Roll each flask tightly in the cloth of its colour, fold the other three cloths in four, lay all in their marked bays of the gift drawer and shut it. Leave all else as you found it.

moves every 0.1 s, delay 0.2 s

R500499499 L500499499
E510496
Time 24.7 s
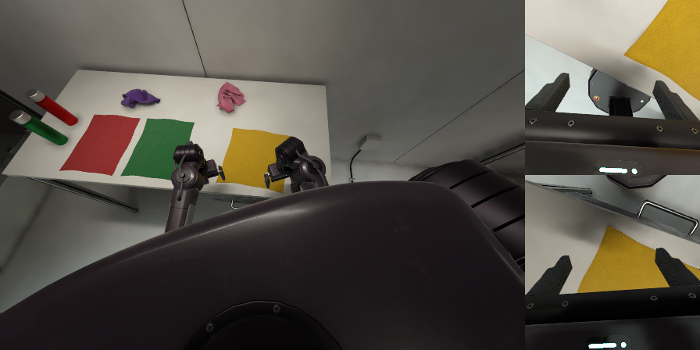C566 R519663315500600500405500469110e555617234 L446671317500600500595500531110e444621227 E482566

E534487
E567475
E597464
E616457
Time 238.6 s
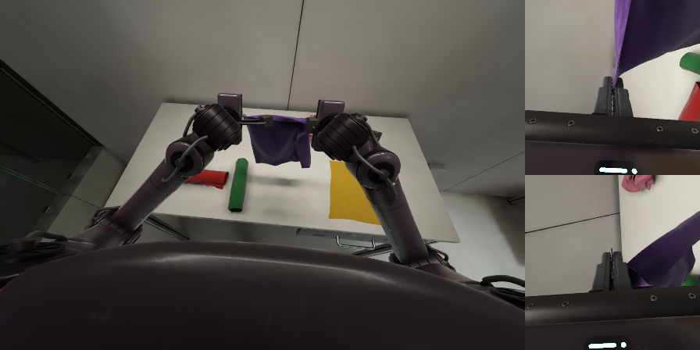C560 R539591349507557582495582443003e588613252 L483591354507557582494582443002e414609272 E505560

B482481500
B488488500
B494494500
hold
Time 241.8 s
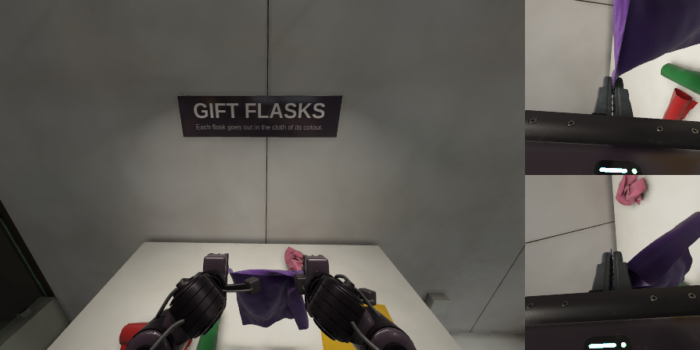C517 R529607344501557582500582443003e585629253 L473607345500557582499582443002e409624259 E500517

hold
hold
hold
hold
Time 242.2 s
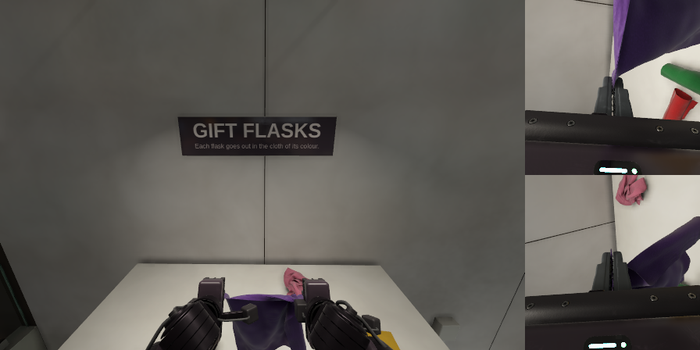C515 R529608344500557582500582443003e585630253 L473607345500557582500582443002e409625258 E500515

hold
hold
hold
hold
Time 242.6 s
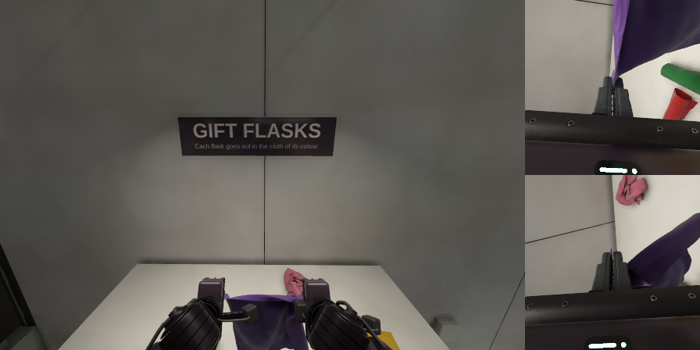C515 R529608344500557582500582443003e585630253 L473607345500557582500582443002e409625258 E500515

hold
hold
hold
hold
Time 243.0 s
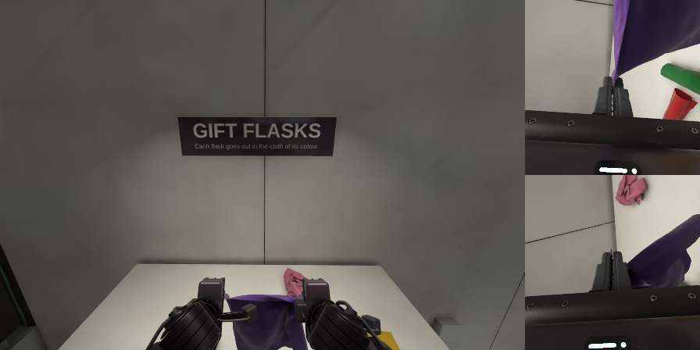C515 R529608344500557582500582443003e585630253 L473607345500557582500582443002e409625258 E500515

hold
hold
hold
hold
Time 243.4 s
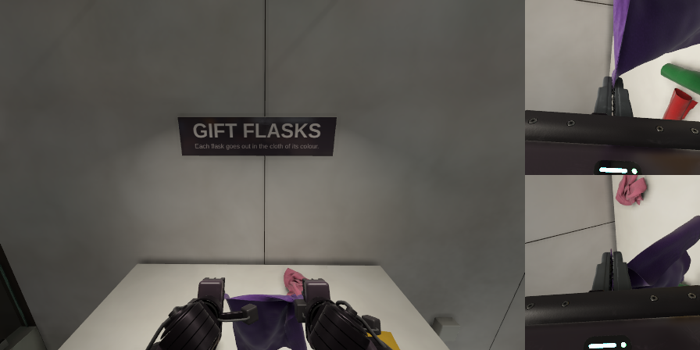C515 R529608344500557582500582443003e585630253 L473607345500557582500582443002e409625258 E500515

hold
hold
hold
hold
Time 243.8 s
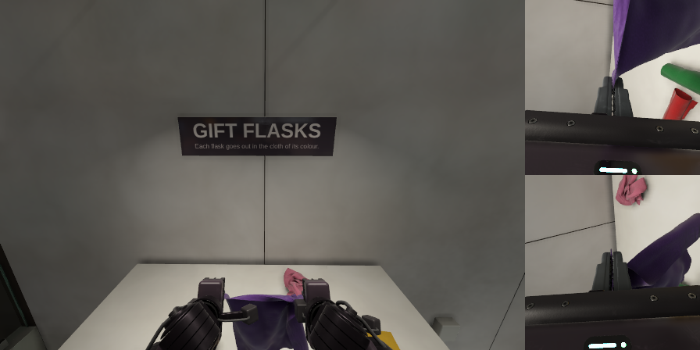C515 R529608344500557582500582443003e585630253 L473607345500557582500582443002e409625258 E500515

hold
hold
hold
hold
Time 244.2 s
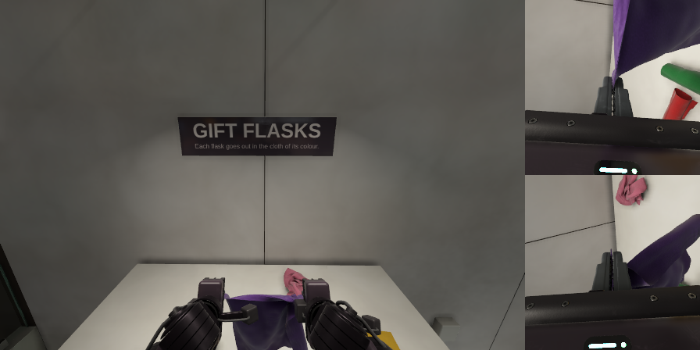C515 R529608344500557582500582443003e585630253 L473607345500557582500582443002e409625258 E500515

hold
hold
E500512
E500537
E500571
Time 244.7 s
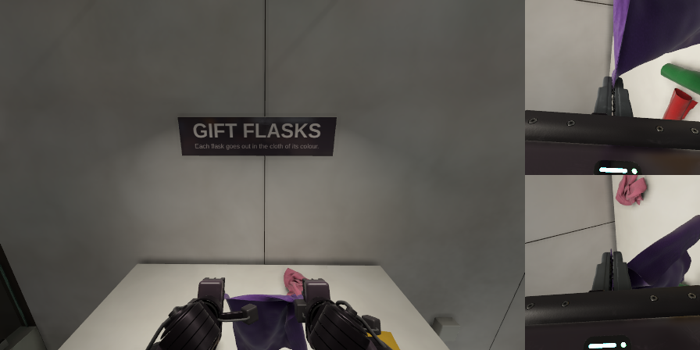C515 R529608344500557582500582443003e585629253 L473607345500557582500582443002e409625258 E500515

E500600
E500617
E500616
E500599
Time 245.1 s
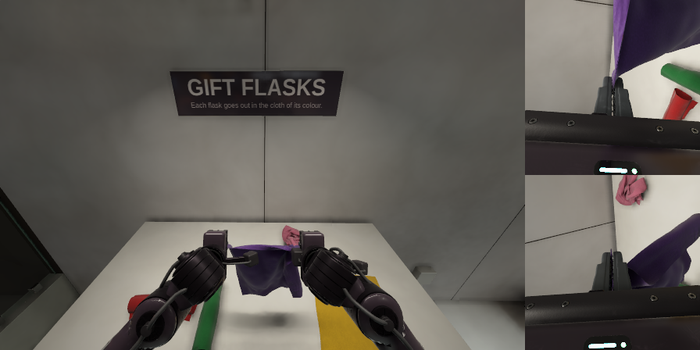C533 R529601346500557582500582443003e585622255 L473600346500557582500582443002e409618260 E500533

E500566
hold
hold
hold
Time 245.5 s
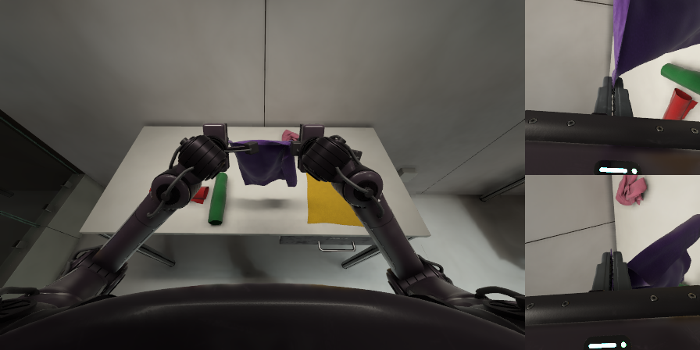C557 R529592351500557582500582443003e585614260 L473592351500557582500582443002e409609265 E500557

hold
hold
hold
hold
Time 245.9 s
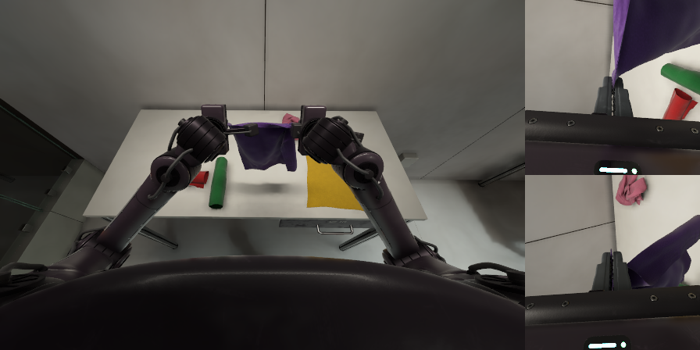C558 R529592351500557582500582443003e585613260 L473591351500557582500582443002e409609265 E500558

R500500496500500500500 L500500496500500500500
R499501493499500500500 L499501493499500500500
R498503488498500500500 L497503488498500500500
R497505484498500500500 L496505484498500500500
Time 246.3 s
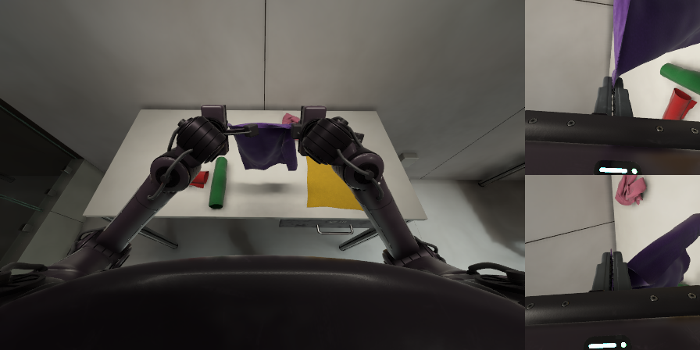C558 R529592350500558582500582442003e585614259 L473592350500558581500581442002e409609264 E500558

R496507479497500500500 L496508479497500500500
R495511476495500500500 L495512476495500500500
R495514476494500500500 L495514476494500500500
R496516477494500500500 L496517477494500500500
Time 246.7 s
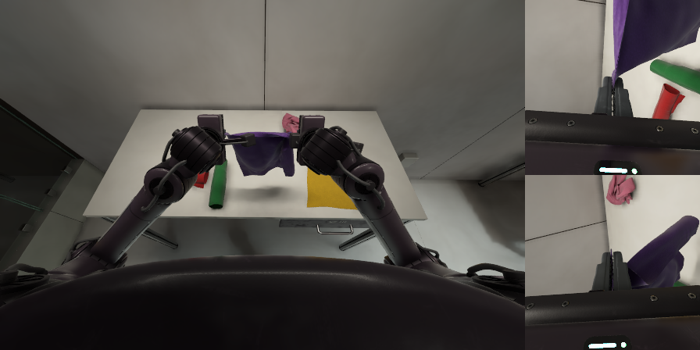C558 R527596342500562578500578438003e585615256 L471596342500562578500578438002e407611258 E500558

R497518478494500500500 L496520478494500500500
R498521480493500500500 L497521480494500500500
R499523482492500500500 L499523482493500500500
R500525485492500500500 L500525484492500500500
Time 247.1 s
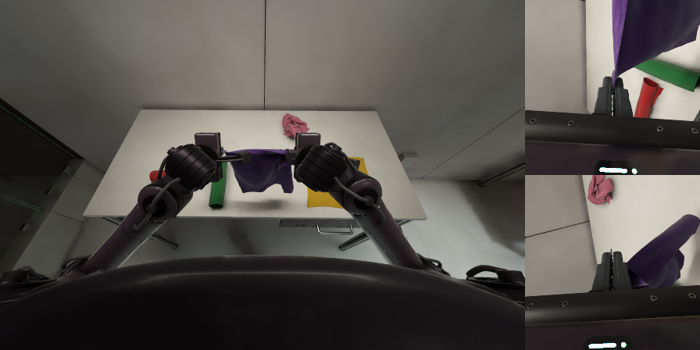C558 R526604333500570572500572430003e586616250 L469604333500569572500572431002e405611249 E500558

R501527488492500500500 L500527488492500500500
R501527491493500500500 L500527492492500500500
R501525500495500500500 L500525500494500500500
R501523509496500499500 L500523509496500500500
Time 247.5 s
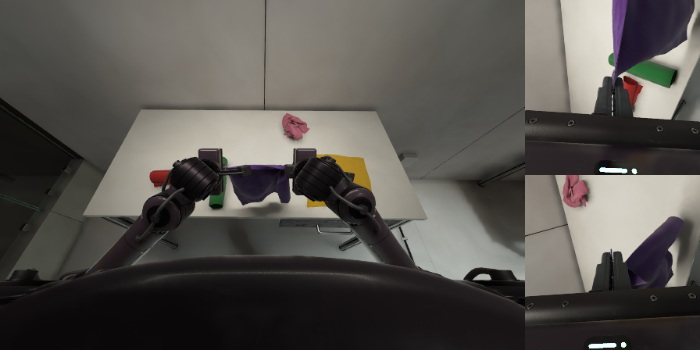C558 R526616328500577563499563423003e586617243 L469616328500578563500563422002e406613242 E500558

R500520516497500500500 L500520516
R500517520 L500517520499500500500
R500516521499500500500 L500516520499500500500
R500516520 L500517519499500500500
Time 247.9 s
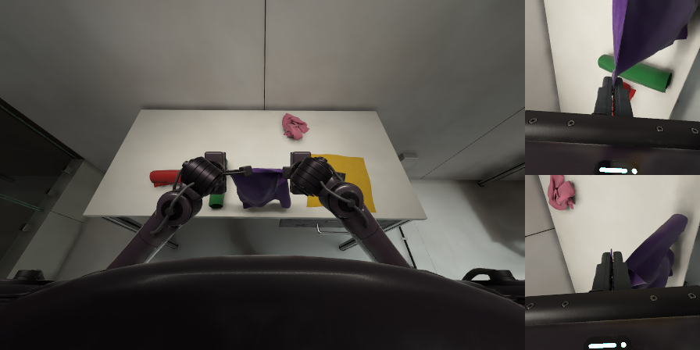C558 R526626334500580560500560420003e584618243 L469626335500580560500560420002e412616241 E500558

R501517518499500500500 L500517518499500500500
R501518518 L500517518
R500518519 L500518518
R500518519 L500518519500500500500
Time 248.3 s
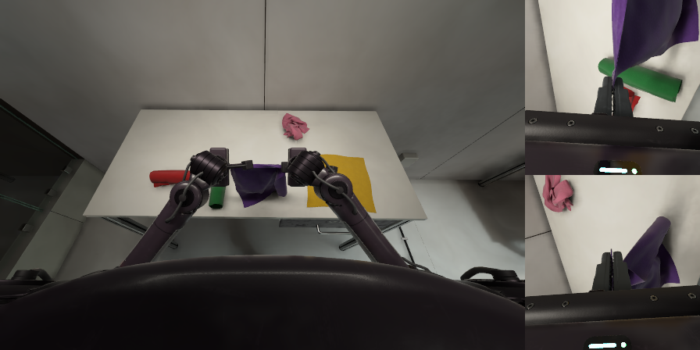C558 R526634344500581558500558419003e582618247 L469634344500581558500558419002e418619243 E500558

R500518519 L500518519
R501518518 L500518519
R501518518499500500500 L500517519499500500500
R500518518 L500517518
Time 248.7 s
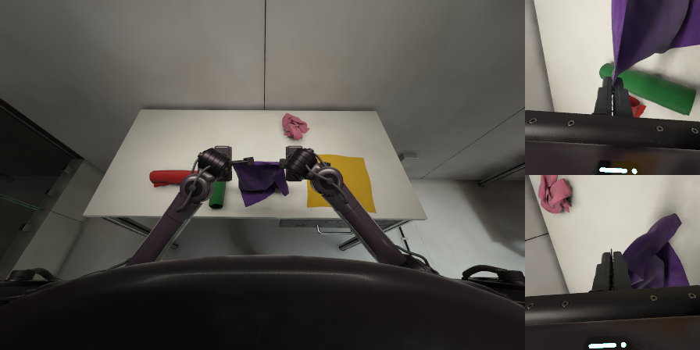C558 R526642352500581558500558419003e582617253 L469642353500581558500558419002e422620246 E500558

R500518519 L500518518
R500518519 L500519518
R500518518 L500518518e513501511
R500518518 L500518518e513500512
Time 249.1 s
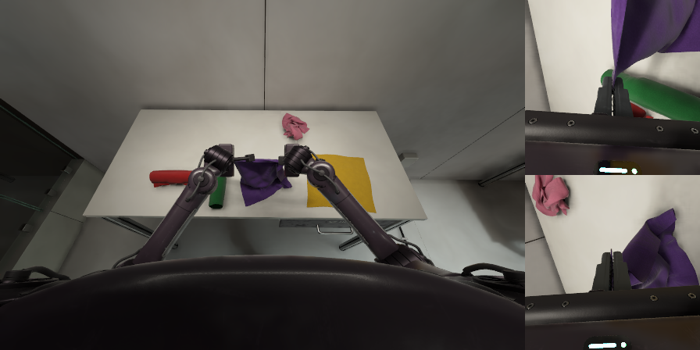C558 R526651361500582557500557418003e580616259 L469651362500582557500557418002e426620251 E500558

R500518518 L500518518
R500518518 L499518518
R500518518 L500518518
R500518518 L500518518
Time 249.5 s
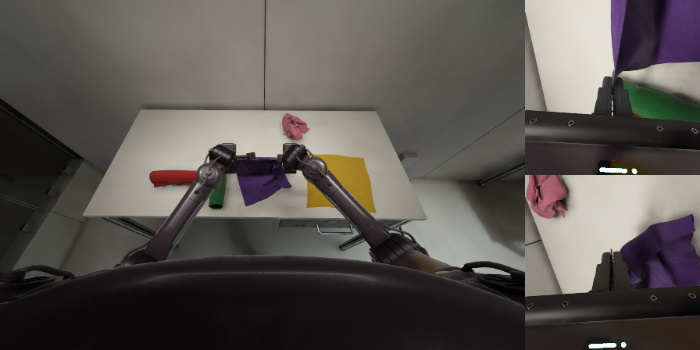C558 R526660370500582557500557418003e578614265 L469660370500582557499557418002e430619257 E500558

R500518518 L500518518
R500517519 L500517518
R500517519 L499517519
R500517519 L499517519
